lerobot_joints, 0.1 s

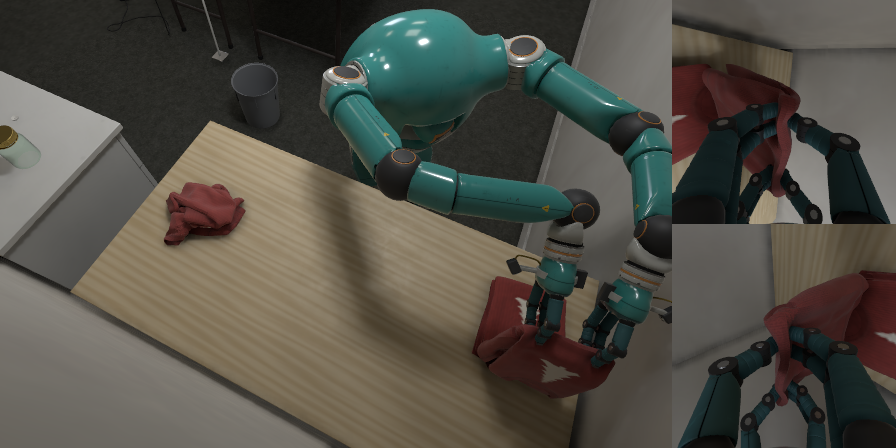R joints 136 30 -82 65 56 -91 -86, 726 -22 229, 71 -31 -64, -52 38 -76, 4, tips 0 -11 144, 12 10 146, -12 10 146. L joints 123 49 -67 62 -92 54 5, 787 54 233, 62 -45 -64, 51 -39 77, 4, tips 0 10 144, 12 -11 145, -12 -11 145. Torso joints 334. Base. Camera 763 -426 950, -43 12 -90, 24 97 1
{"right_j1.pos": 135.9, "right_j2.pos": 30.2, "right_j3.pos": -81.9, "right_j4.pos": 64.9, "right_j5.pos": 56.2, "right_j6.pos": -90.8, "right_j7.pos": -86.0, "right_grip.pos": 3, "right_thumb_x.pos": 0.0, "right_thumb_y.pos": -10.9, "right_thumb_z.pos": 144.5, "right_index_x.pos": 11.5, "right_index_y.pos": 10.2, "right_index_z.pos": 146.2, "right_middle_x.pos": -11.5, "right_middle_y.pos": 9.7, "right_middle_z.pos": 145.8, "left_j1.pos": 122.9, "left_j2.pos": 49.3, "left_j3.pos": -66.6, "left_j4.pos": 61.5, "left_j5.pos": -91.9, "left_j6.pos": 53.9, "left_j7.pos": 4.8, "left_grip.pos": 3, "left_thumb_x.pos": 0.0, "left_thumb_y.pos": 10.3, "left_thumb_z.pos": 143.8, "left_index_x.pos": 11.5, "left_index_y.pos": -10.7, "left_index_z.pos": 145.1, "left_middle_x.pos": -11.5, "left_middle_y.pos": -10.8, "left_middle_z.pos": 145.4, "t1.pos": 333.6, "forward.pos": 0.0, "left.pos": 0.0, "turn_left.pos": 0.0}

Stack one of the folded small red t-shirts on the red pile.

{"right_j1.pos": 135.9, "right_j2.pos": 29.8, "right_j3.pos": -83.5, "right_j4.pos": 68.1, "right_j5.pos": 57.0, "right_j6.pos": -91.6, "right_j7.pos": -82.2, "right_grip.pos": 0, "right_thumb_x.pos": 0.0, "right_thumb_y.pos": -2.8, "right_thumb_z.pos": 141.1, "right_index_x.pos": 11.5, "right_index_y.pos": 3.5, "right_index_z.pos": 144.0, "right_middle_x.pos": -11.5, "right_middle_y.pos": 3.7, "right_middle_z.pos": 143.6, "left_j1.pos": 121.7, "left_j2.pos": 53.3, "left_j3.pos": -68.7, "left_j4.pos": 68.1, "left_j5.pos": -91.9, "left_j6.pos": 51.8, "left_j7.pos": 7.9, "left_grip.pos": 0, "left_thumb_x.pos": 0.0, "left_thumb_y.pos": 3.2, "left_thumb_z.pos": 140.7, "left_index_x.pos": 11.5, "left_index_y.pos": -6.1, "left_index_z.pos": 143.3, "left_middle_x.pos": -11.5, "left_middle_y.pos": -6.3, "left_middle_z.pos": 143.4, "t1.pos": 333.9, "forward.pos": 0.0, "left.pos": 0.1, "turn_left.pos": 0.0}
